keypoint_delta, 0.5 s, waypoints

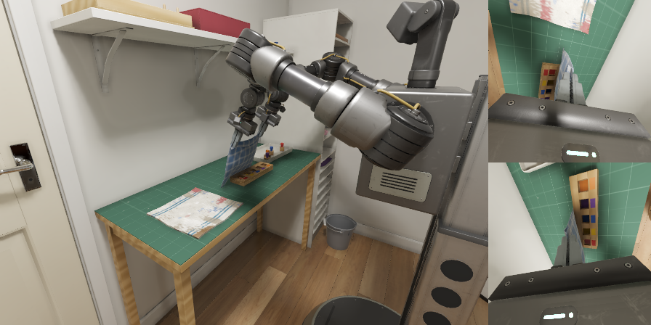R 79 260 1131, -34 91 23, 76 41 -50, 2. L -41 260 951, -35 91 23, -75 -42 50, 3. Base. Camera 1263, 0 34 94, 100 0 0

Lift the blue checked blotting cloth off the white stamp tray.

R460441497464480493457482503 L496441487457475496463486501 B500500500
